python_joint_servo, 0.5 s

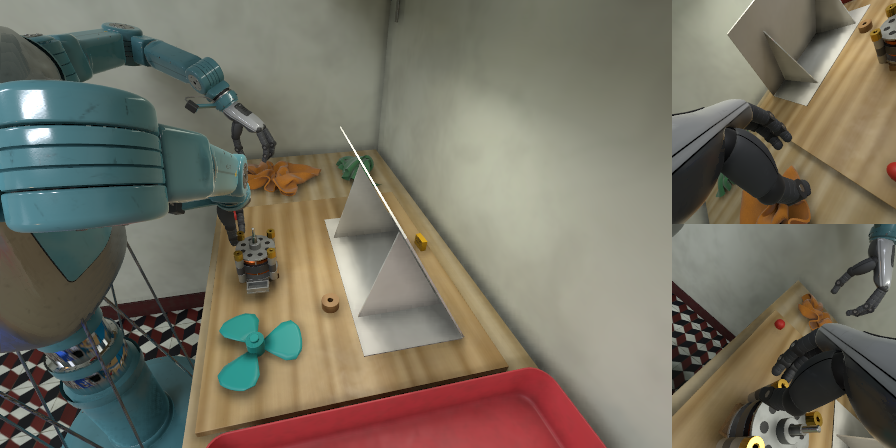R joints 105 17 -121 106 97 -24 -10, 385 36 112, 0 -1 -100, -1 100 -1, 20, tips 23 29 125, 24 63 125, 6 64 125. L joints 100 84 -105 128 65 -46 30, 428 311 167, 0 0 -100, -92 39 0, 53, tips 15 -13 124, 24 -80 125, 6 -81 125. Torso joints 317. Base. Camera 482 -544 547, 16 79 -60, 98 -20 1
right.servo_j([1.836, 0.304, -2.116, 1.844, 1.701, -0.417, -0.181])
right.gripper.move(0.020)
right.move_thumb(0.023, 0.029, 0.125)
right.move_index(0.024, 0.063, 0.125)
right.move_middle(0.006, 0.064, 0.125)
left.servo_j([1.749, 1.459, -1.841, 2.226, 1.139, -0.811, 0.524])
left.gripper.move(0.053)
left.move_thumb(0.015, -0.013, 0.124)
left.move_index(0.024, -0.080, 0.125)
left.move_middle(0.006, -0.081, 0.125)
torso.move(0.317)
base.move(0.000, 0.000, 0.000)

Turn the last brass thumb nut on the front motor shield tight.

right.servo_j([1.528, 0.203, -1.713, 1.419, 2.072, -1.162, -1.342])
right.move_thumb(0.004, 0.028, 0.123)
left.servo_j([1.750, 1.461, -1.841, 2.228, 1.139, -0.811, 0.523])
left.move_index(0.024, -0.081, 0.125)
left.move_middle(0.006, -0.080, 0.125)
